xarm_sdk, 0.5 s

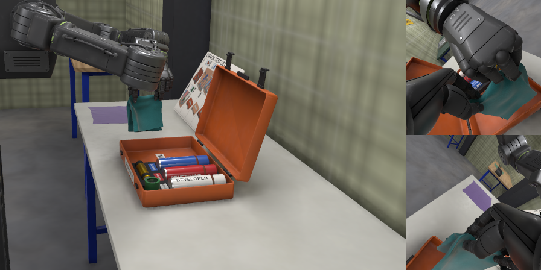R 366 -1 200, 0 2 -100, -1 100 2, 0, tips 13 23 104, 20 36 103, 5 36 104, -8 36 47, -18 35 42. L 447 -1 200, 0 -2 -100, -1 100 -2, 0, tips 13 -28 105, 21 -39 105, 5 -39 105, -8 -36 47, -18 -35 42. Base. Camera 83 -1526 607, 31 89 -32, 95 -31 5
right.set_servo_cartesian([366.1, -1.0, 199.5, 178.9, 0.0, -179.6])
right.set_gripper_position(0)
right.move_thumb(12.8, 23.5, 103.8)
right.move_index(19.6, 35.6, 103.1)
right.move_middle(4.9, 35.7, 104.1)
right.move_ring(-8.4, 35.9, 47.1)
right.move_little(-18.3, 35.3, 42.4)
left.set_servo_cartesian([447.3, -0.9, 199.6, -178.9, 0.1, -179.6])
left.set_gripper_position(0)
left.move_thumb(13.5, -27.6, 104.6)
left.move_index(21.0, -39.0, 104.5)
left.move_middle(5.2, -39.4, 105.0)
left.move_ring(-8.1, -35.8, 47.1)
left.move_little(-18.2, -35.0, 42.4)
base.move(0.0, 0.0, 0.0)

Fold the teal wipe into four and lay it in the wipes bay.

right.set_servo_cartesian([364.7, -5.0, 169.4, 178.9, 0.0, -179.6])
right.move_thumb(14.5, 45.7, 96.5)
right.move_index(15.6, 28.3, 98.8)
right.move_middle(3.4, 27.2, 98.7)
right.move_ring(-8.9, 35.4, 46.9)
right.move_little(-17.7, 34.6, 42.9)
left.set_servo_cartesian([445.9, -4.2, 169.1, -179.0, 0.1, -179.6])
left.move_thumb(15.3, -53.7, 93.5)
left.move_index(15.0, -27.4, 99.0)
left.move_middle(3.6, -28.5, 98.0)
left.move_ring(-8.1, -35.9, 46.9)
left.move_little(-17.9, -35.0, 42.4)
base.move(-0.1, 0.1, 0.0)
